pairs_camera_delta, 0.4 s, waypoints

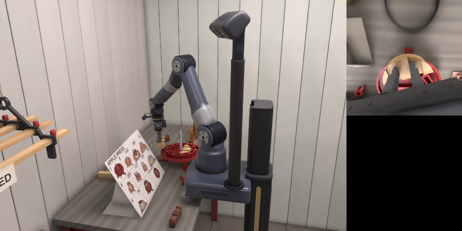R -80 142 1760, 8 95 30, -2 -29 96, 26. Base. Camera 817, -3 -95 -31

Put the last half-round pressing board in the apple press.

position x=+80 y=+8 z=-2 rotation rx=+1.0 ry=+15.7 rz=+4.1 grip=-12 | base forward=+0 left=+0 turn_left=+0.0
